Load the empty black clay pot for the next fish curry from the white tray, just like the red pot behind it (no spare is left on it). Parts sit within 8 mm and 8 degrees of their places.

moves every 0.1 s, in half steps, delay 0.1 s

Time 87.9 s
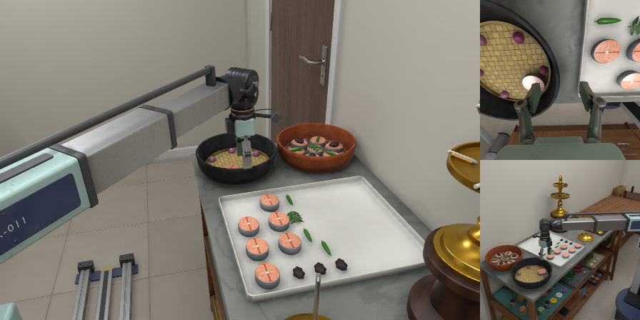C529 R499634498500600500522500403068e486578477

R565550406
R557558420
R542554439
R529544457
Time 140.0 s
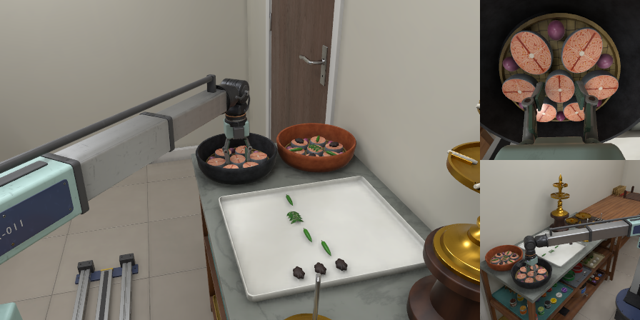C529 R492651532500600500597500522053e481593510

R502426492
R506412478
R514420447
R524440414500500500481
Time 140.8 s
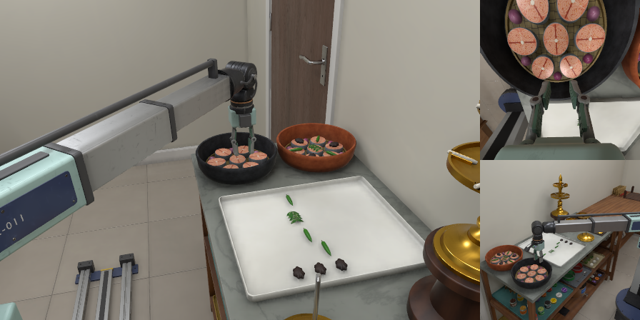C529 R498634512500600500597500522034e485577493

R539504357
R540508356
R541512357498502501500
R541516357
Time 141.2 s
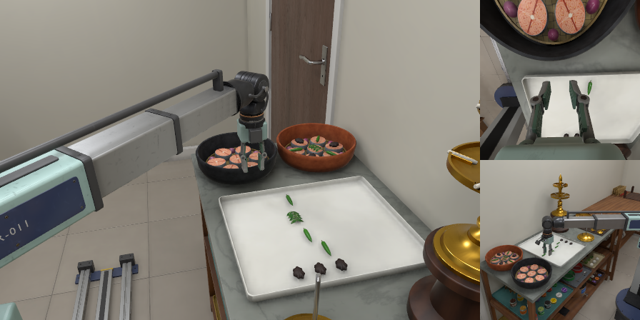C529 R505634488500600500597500522034e490578470

R540518360
R540520358
R540522358
R540522358
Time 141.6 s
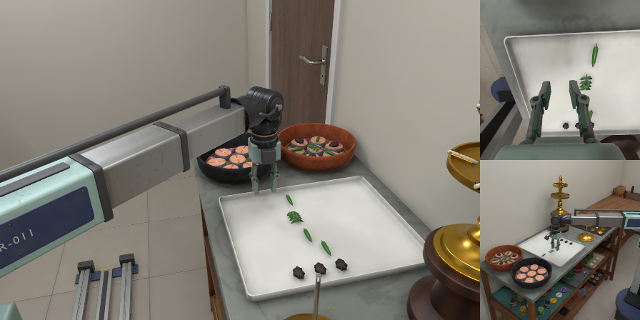C529 R512638461500600500598500522034e496581443

R540522358
R540520358
R540520358
R540520360
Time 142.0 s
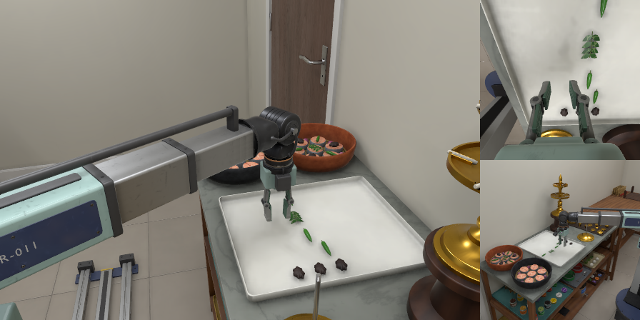C529 R518641441500600500598500522034e499583427

R540522363
R538520373
R530516395
R523510424499502498500
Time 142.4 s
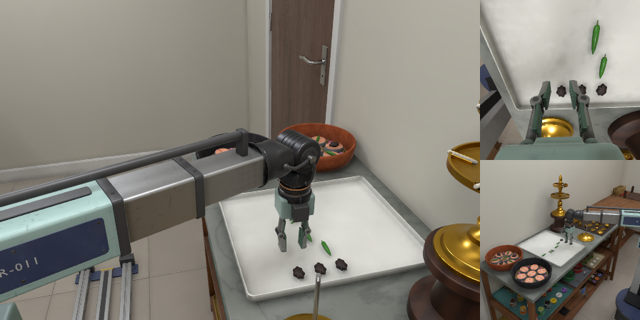C529 R525645418500600500598500522034e504586406

R512506455
hold
hold
hold
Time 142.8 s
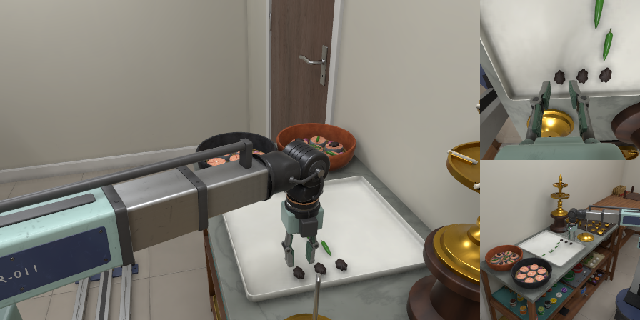C529 R527646411500600500598500521034e506587397

hold
R499520503500498500500
R499540503
R499548503
R500542500
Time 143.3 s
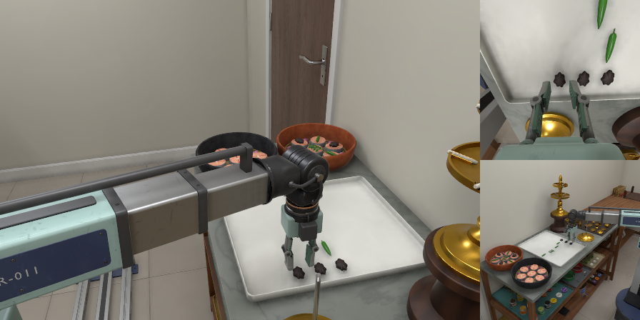C529 R527650411500600500598500522034e506591398

R500530500
R500520500
R500512500
R500504500
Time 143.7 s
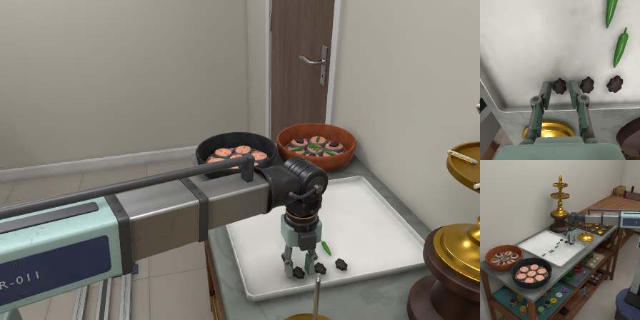C529 R527654411500600500598500522034e506595398

hold
R500500500500500500487
hold
hold
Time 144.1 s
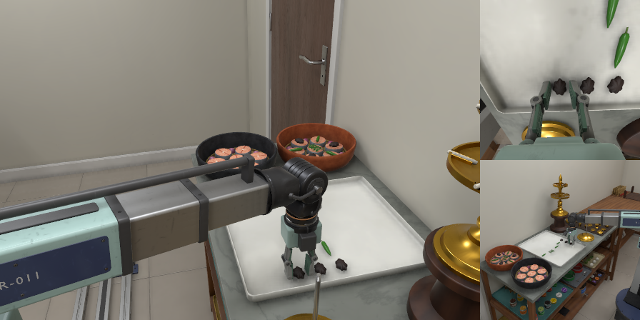C529 R527655411500600500598500522028e506595398

hold
R500500500500500500497
hold
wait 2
R500480500
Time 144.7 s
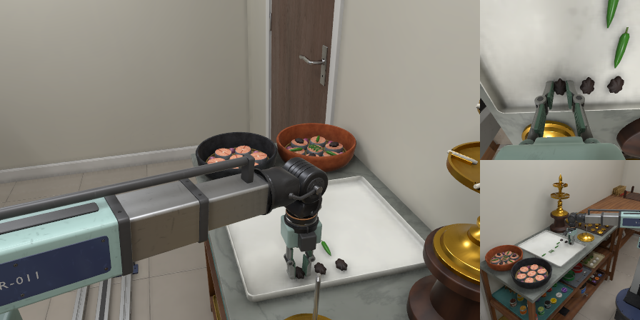C529 R527655411500600500598500522022e506595398

R499460503
R493440517
R486434537
R474442571500504500500
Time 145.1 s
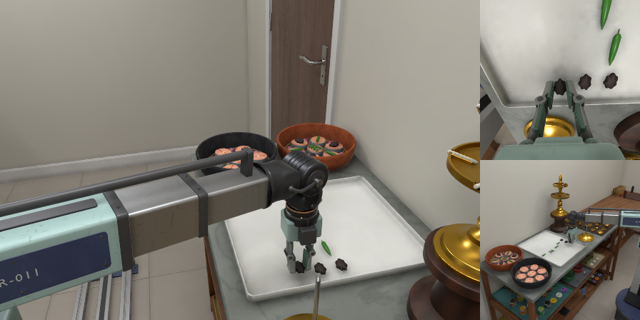C529 R526648412500600500598500522022e505588400

R462456598500508500500
R454470620500514500500
R451478629500516500500
R450484631501520502500
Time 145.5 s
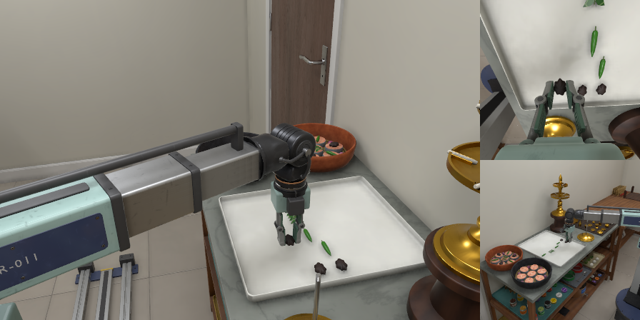C529 R520641428501600500599499517022e500583415

R450484631501520502500
R449484632501522502500
R449484632500522500500
R450484631500522500500
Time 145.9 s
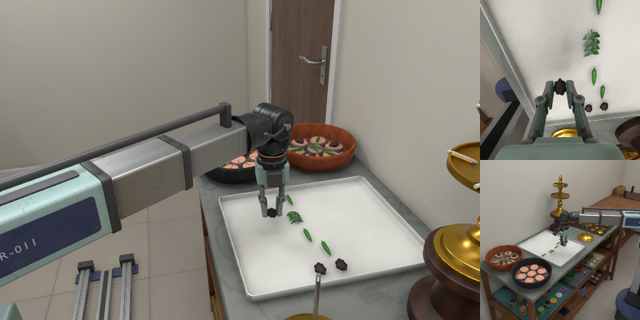C529 R513638447500600500600500507022e495581430

R450484631502522499500
R450484631502522499500
R450486631503522501500
R450488631501522502500
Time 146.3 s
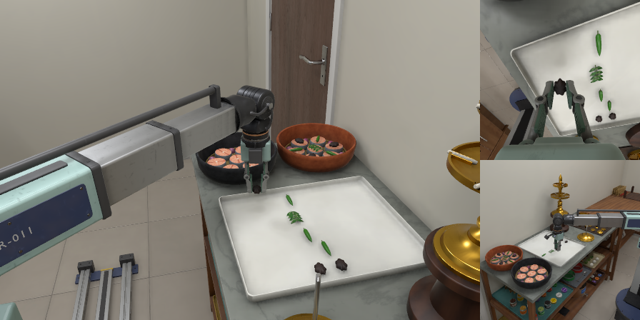C529 R504635472501600500600499492022e487578455

R450492631501522502500
R449496632500520500500
R449500632500520500500
R452502626500518500500
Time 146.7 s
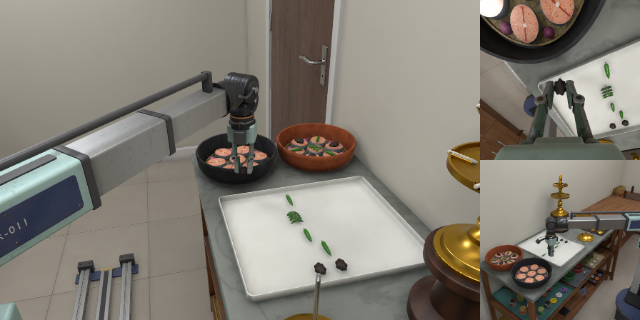C529 R495634494500600499598500480022e481577476

R454506618502516499500
R463506595503512501500
R474506571503508501500
R485504540
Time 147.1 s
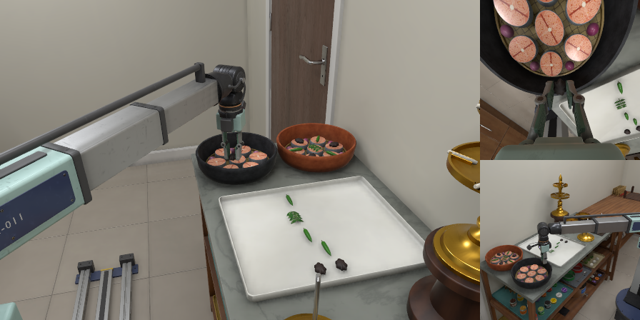C529 R489635511501600500596499472022e477578489

R494502519500502500500
hold
hold
hold
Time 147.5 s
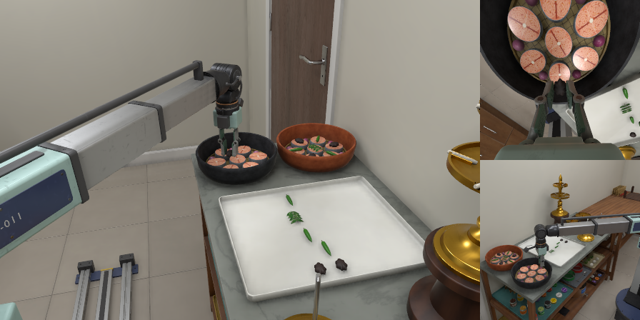C529 R487635516500600500595500470022e475578494

R499518498
R498538496
R498554496
R499556498
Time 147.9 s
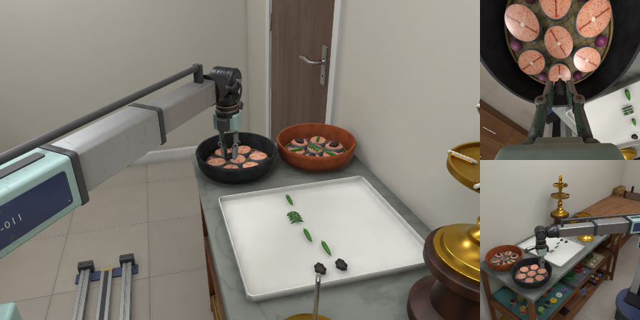C529 R487640516500600500595500470022e475583493

R500544500
R500534500
R500522500
R500514500
